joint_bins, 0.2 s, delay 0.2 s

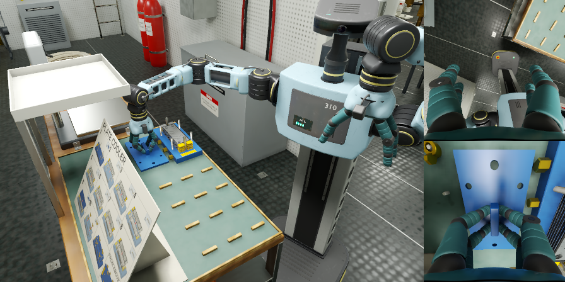R joints 86 88 -85 90 -90 91 22, 413 -530 45, -1 0 -100, -94 35 1, 7, tips 19 -11 131, 19 12 131, -19 12 131, -19 -12 131. L joints 157 39 -118 97 -40 104 -39, 374 173 341, 0 0 -100, 0 -100 0, 112, tips 19 66 131, 19 -66 131, -19 -66 131, -19 66 131. Torso joints 626. Base. Camera 969 269 710, -63 -53 -56, -63 77 -2

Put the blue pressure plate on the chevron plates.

140 139 146 146 137 157 137 0 128 128 128 128 128 128 128 128 128 128 128 128 128 127 128 127 128 128 128 255 128 128 128 128 128 128 128 128 128 128 128 128 128 128 128 128
